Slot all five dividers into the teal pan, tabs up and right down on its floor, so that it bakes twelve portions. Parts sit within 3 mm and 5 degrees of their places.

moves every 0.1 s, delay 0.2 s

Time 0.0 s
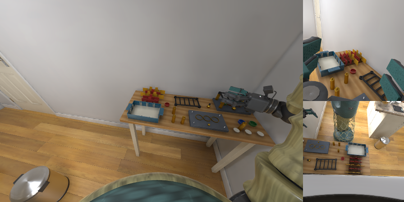C541 R598576358428509569570519569112e583465305

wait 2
R499500502
R497500505500500501500
R495500508500500502500
R493500511499501503500
R491500515499501504500
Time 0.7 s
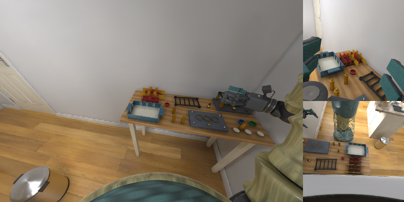C541 R597576360428508569569520569112e583465305

R489500518499501505500
R487500521499501506500
R485500523499501507500
R483499525499502508500
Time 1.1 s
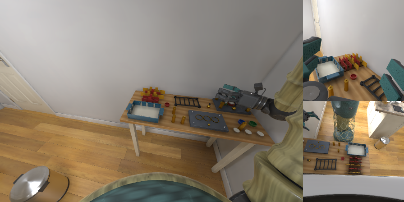C541 R592576367429504570568526568112e583466307

R481498528499502509500
R478497530499502511500
R475497531498501512500
R472497532497501513500
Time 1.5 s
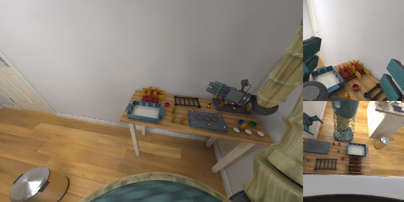C541 R583575381430494572565538566112e583468311

R469495533497502514500
R466494534497502515500e497506511
R464493534496502517500e497507512
R461492533496501518500e498507511
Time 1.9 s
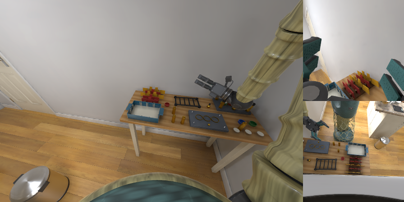C541 R571573394433484573557552563112e583471315

R460489532495501520500e499507510
R458488531495501521500e500507510
R456487529494501522500e500508511
R456486527493500524500e500508511
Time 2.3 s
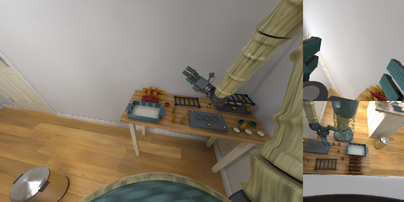C541 R554569408441471575540571558112e583474320

R457485526492500526500e500509512
R458486525491499529500e502512514
R462488524490499532500e504515516
R468491524488499535500e507517518
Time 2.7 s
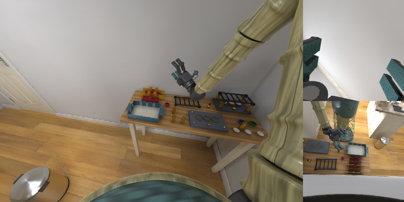C541 R533562421456458580503588548112e583478325

R474494525488499538500e509521520
R480497524488499541500e512525522
R485500524487500543500e514527521
R490501522488500544500e515527520
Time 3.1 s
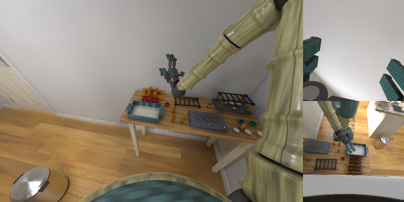C541 R523560432481455587451582532112e587488334

R493503519489501545500e514528519
R496505518490502545500e515528518
R498506516490503544500e515528516
R500507514491504544500e515527514
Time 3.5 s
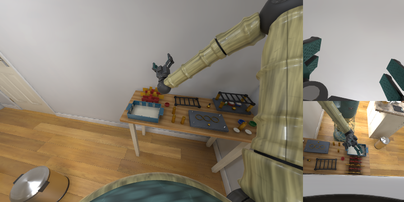C541 R521561440507464593413544523112e593500342

R502507511492505543500e515527513
R502508509493506542500e515527511
R503509507493507540500e515526510
R503510505494508539500e514525509
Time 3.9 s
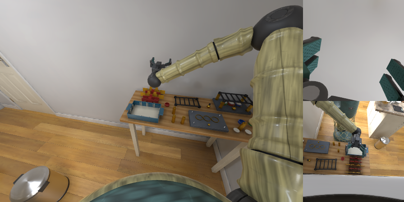C541 R521564445530488595405486528112e600512348

R504509503494509537500
R503508501494510535500
R503507500495510533500
R503506499495510531500
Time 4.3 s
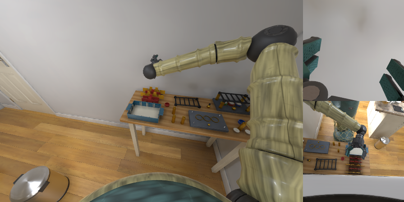C541 R523569446541518590432441543112e605522351

R503506498495510529500e514521503
R503504497495510527500e512521503
R503504497495510524500e511518502
R502502497496509522500e509514501
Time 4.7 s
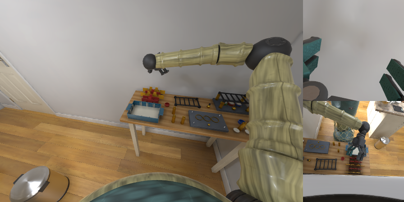C541 R525571446540545580475421557112e611530353

R501501497496509519500
R502501497496508517500
R501500497497507514500e507511500
R501500496497506512500
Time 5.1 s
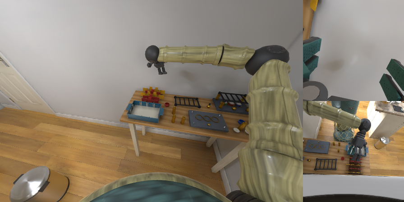C541 R526572445536559573503422562112e614535353

R501500497497505510500
R501499498498504507500
R500500499499502504500
R499500499500501502500
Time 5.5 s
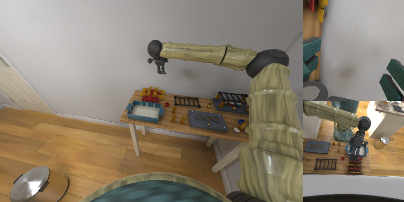C541 R526572443531567568519426564112e616538353

hold
R500499500500500500500
hold
R499500500
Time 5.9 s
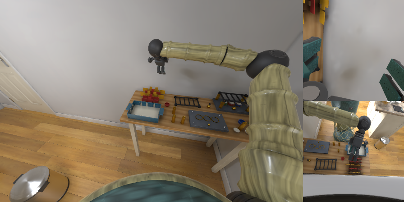C541 R526572443531567567521426564112e617538353

hold
hold
R499499499
hold
R499500499
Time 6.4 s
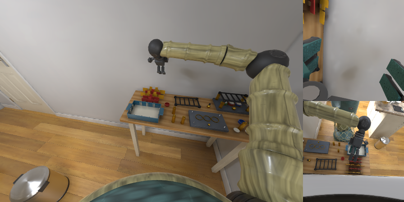C541 R526572443531567567521426564112e617538353

hold
hold
R496506502498498504493
R492514504495497508481e504515503
R489523506493495512500
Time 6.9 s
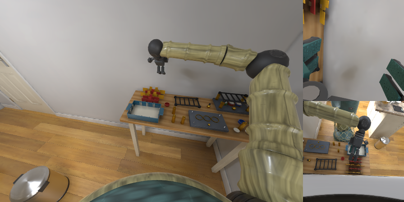C541 R525573443529569567522427565112e617539353

R486528508492494514481
R486530508491493515500
R486530507491493516485
R487530506491493516500
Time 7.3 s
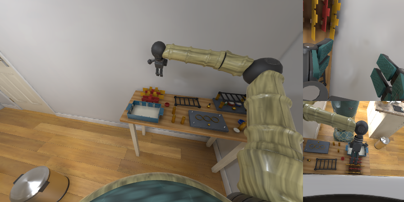C541 R520584447509580559529441575080e619548354

R487530506491493516486e508529501
R487531506491493516500e509532500
R488531506491493516486
R489531505491492516500
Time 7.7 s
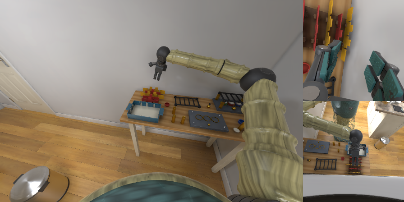C541 R514597449484587548533459585055e622560355

R489532504491492517486
R490532504491493517500
R491532504491493516495
R491531504491493516500
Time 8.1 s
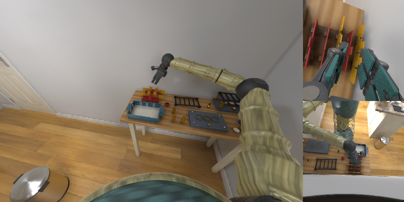C541 R510611452460585533530479593030e624573355

R491530503491494516500
R493526502493495513500e497532500
R495519501495496510500e497526500
R497510500497497506500e498514500
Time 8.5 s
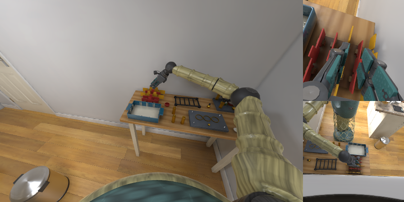C541 R506624453439578518524497597026e623586355

Re499505500
hold
hold
R496512497500501499500
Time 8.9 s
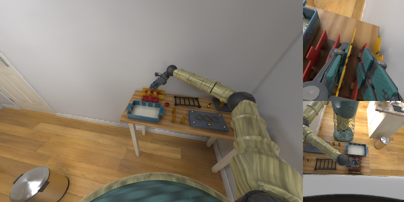C541 R506626453435575514522500598026e623590355

R493523495500502499500
R491529496
R493527499500501500494
R494522501
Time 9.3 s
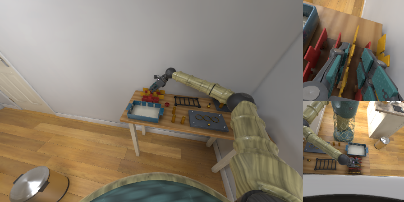C541 R504634452436575515523500597026e622592355

R496516501
R498509500
hold
hold
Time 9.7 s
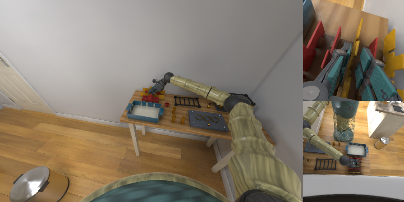C541 R502642452436575515524501597020e621596355

R500499500501500500480
hold
hold
hold
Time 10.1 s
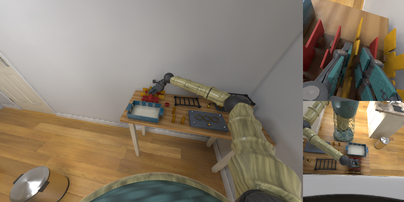C541 R502642453436575516524500597004e621596355

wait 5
R500499500
hold
hold
R500485499
R499470499
R498456494500500499500e503481501
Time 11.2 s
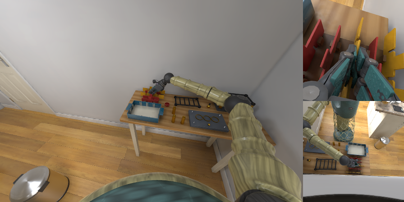C541 R502642452436575516524500597004e621595355

R495452486e504481500
R490462471499499498500
R485478457499499497500
R482493448499499496500
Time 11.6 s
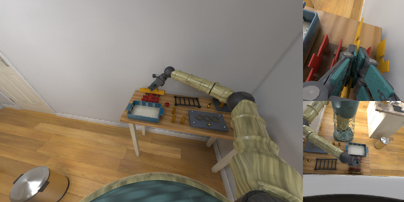C541 R500623446437576516524500597004e624587355

R482499446498498496500
R482503445498498497500e508496495
R482504447499498497500e505496497
R485502455499498497500e502495499
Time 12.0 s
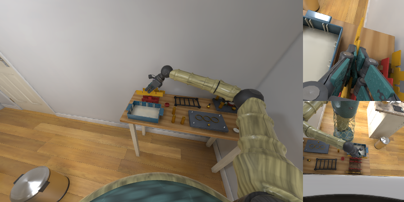C541 R493621427441579514522499597004e628583352

R489501466498499497500e500498500
R493501481e500500500
Re500500500
hold
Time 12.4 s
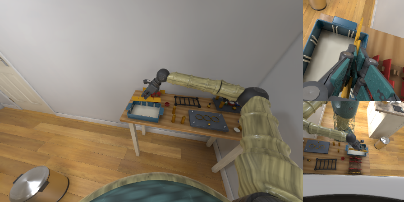C541 R487622409444582512521500598004e629582352

hold
R499509499
R498518498
R498522498
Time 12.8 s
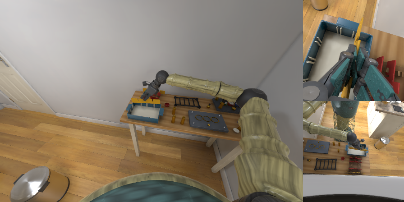C541 R487623409444582512521500598004e629582352

R499518499
R499512500
R498509500501500501500
R499508500501500503500
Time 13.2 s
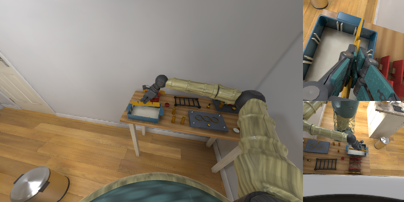C541 R487632409444582512521500598004e629585352

R501509499501500506500
R502512499501500507500
R502515499501500506500
R502516499501500503500
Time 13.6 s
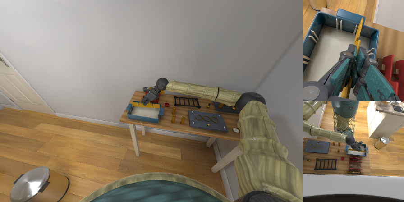C541 R487635409439578513521500598004e632590349

R501517499
R500515500
R500512500e500510499
R500506500e501506499
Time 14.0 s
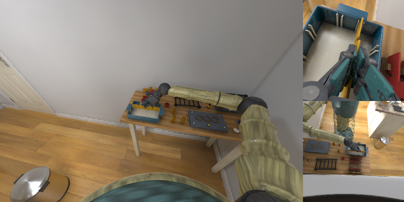C541 R488642408436575514521500598004e633593348

hold
hold
hold
R499500500
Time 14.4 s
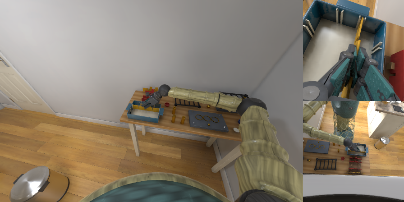C541 R488643408435575514521500598004e633594347

R499499500500500500512
hold
hold
R500499500500500499500
hold
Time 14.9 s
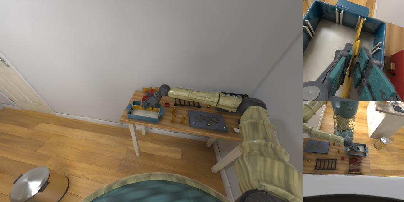C541 R488643408435575514521500598018e633594347

hold
hold
hold
hold
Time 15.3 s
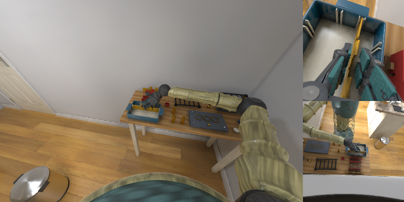C541 R488643408436575514521500598018e633594347

hold
R500488500
R500475501500500500503
R502463507
